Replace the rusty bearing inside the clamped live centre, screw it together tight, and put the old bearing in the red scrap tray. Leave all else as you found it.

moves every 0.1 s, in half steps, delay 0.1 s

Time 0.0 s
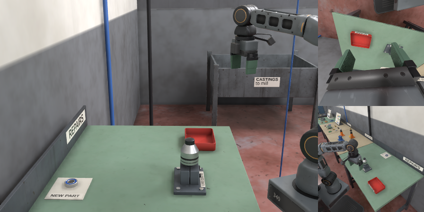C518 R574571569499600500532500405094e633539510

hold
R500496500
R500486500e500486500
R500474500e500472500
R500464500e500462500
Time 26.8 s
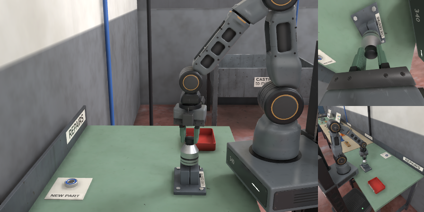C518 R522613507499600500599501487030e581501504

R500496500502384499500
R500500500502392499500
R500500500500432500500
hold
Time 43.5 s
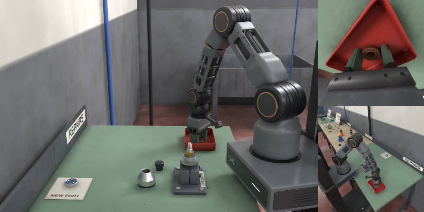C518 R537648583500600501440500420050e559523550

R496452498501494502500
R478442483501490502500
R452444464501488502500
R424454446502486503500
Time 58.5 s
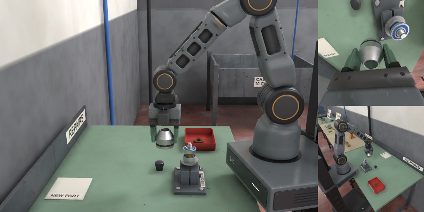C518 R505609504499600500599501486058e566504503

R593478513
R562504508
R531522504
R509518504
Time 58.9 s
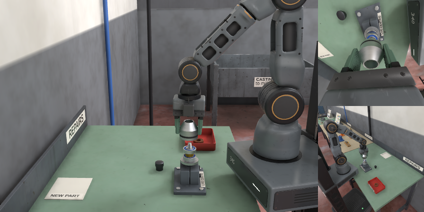C518 R521606506499600500599501486058e586501503

R503506501
hold
R500498500
hold
hold
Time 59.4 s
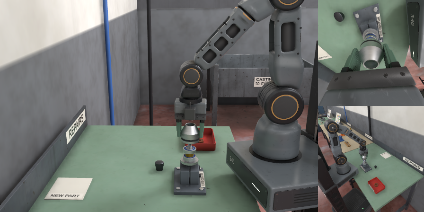C518 R522608507500600500599500486058e585501503

hold
hold
R500498500
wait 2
R500512500
R498524501
R497526499
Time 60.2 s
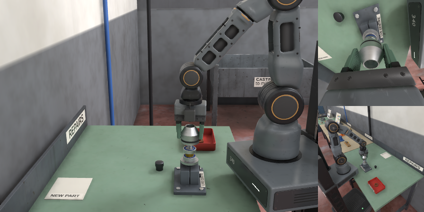C518 R522610507500600500599500486058e584501503

R500522500
R502520499
R500518500
R500524500
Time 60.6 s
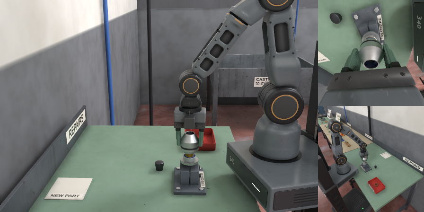C518 R522616506500600500599500486058e578502504

R500530500
R500528500
R500524500
R500518500
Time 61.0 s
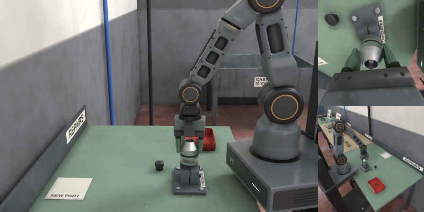C518 R522622506500600500599500486058e571503504

R500510500
R500504500
hold
hold
R500498500
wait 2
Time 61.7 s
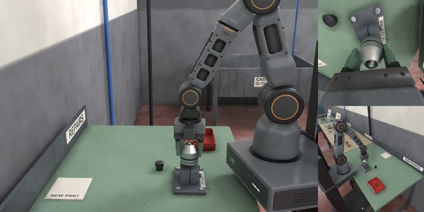C518 R521624506500600500599500486057e569503504

hold
R500500500500500500511
hold
hold
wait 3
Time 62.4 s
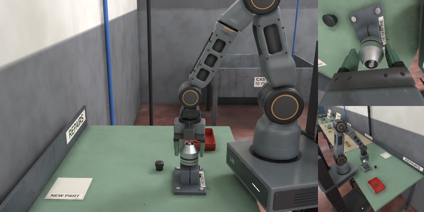C518 R521624506500600500599501486068e569503504

R500494500500496500500
R500476500500486500500
R501456502500474500500
R499444503500462500500
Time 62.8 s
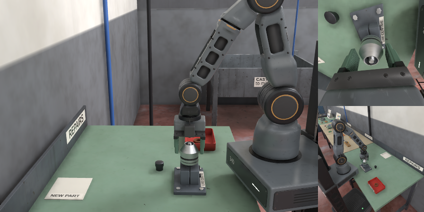C518 R521621506499600500600501494068e571503504

R488444510500452500478
R466460528500450500500
R445486548500450500500
R430516561500450500500
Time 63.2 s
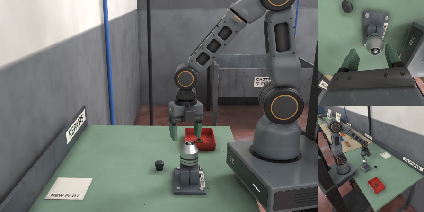C518 R516610511499600500596501529068e579501504

R425544566502450499500
R431568560502450499500
R445584548500452500500
R462592533501462502500
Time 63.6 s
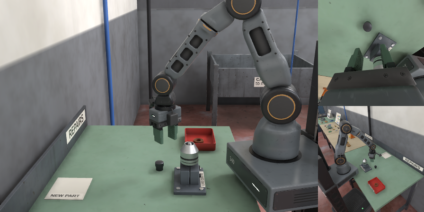C518 R501622524500600500577500563046e559507510

R477586519501476502500
R489566509501490502500
R497542502
R502520499
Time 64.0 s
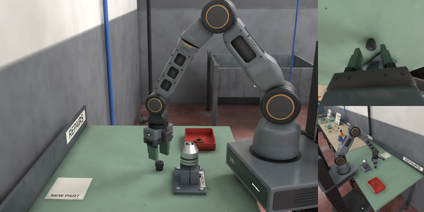C518 R497638528500600500567500574046e543517516

hold
hold
hold
R499514498
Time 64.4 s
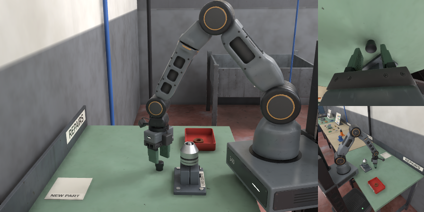C518 R497639528500600500567500574046e542518516

R500526500
R500526500
R500518500500500500460
R500510500500500500460
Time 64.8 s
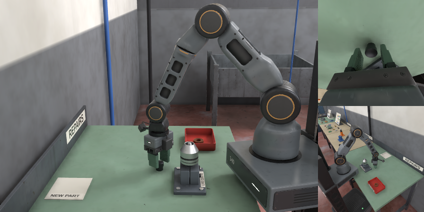C518 R497644528500600500567500574046e539520517

R500504500500500500460
hold
hold
R500500500500500500463
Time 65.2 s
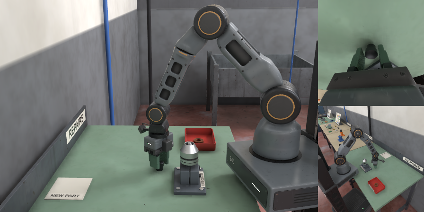C518 R497645528500600500567500574032e538521517

hold
hold
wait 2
R500476500
R503446498
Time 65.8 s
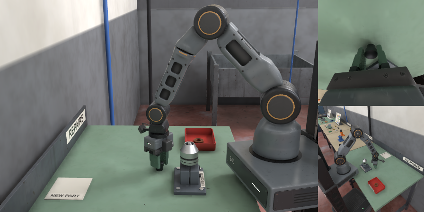C518 R497645528500600500567500574030e538521517

R512418490
R522398482
R534392472
R546398460
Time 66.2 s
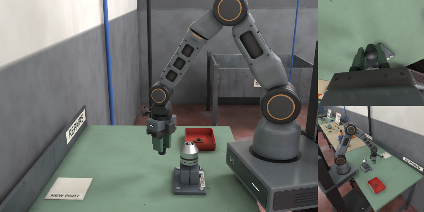C518 R500625525499600501567500574030e551511513

R557410448
R567424441
R570448439
R565474445
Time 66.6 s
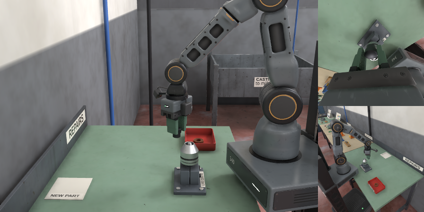C518 R513606513499600501567500574030e575502505

R542502462
R521522480
R506520494
hold
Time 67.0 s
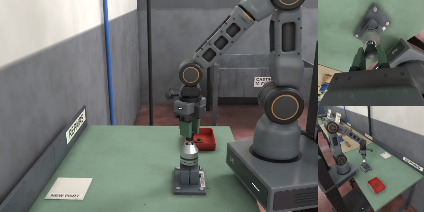C518 R522608506500600500567500574030e585501503

hold
hold
hold
R500508500
R502516499
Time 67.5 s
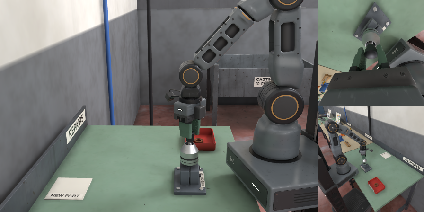C518 R522608506500600500567500574030e585501503

R500518500
R500516500
R500516500
R500514500500508500500
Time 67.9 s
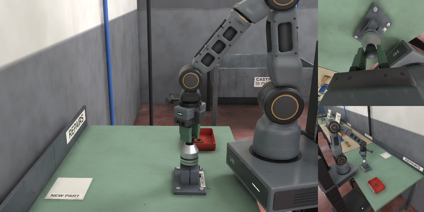C518 R522612506500600500567500574030e581501504

R500506500500548500500
R500506500500594500500
R500506500500614500500
R500506500500618500500
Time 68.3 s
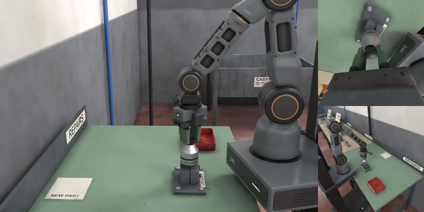C518 R522613506500600500589500545030e580501504

R500506500501618502500
R500506500501618502500
R500506500500618500500
R500506500500618500500
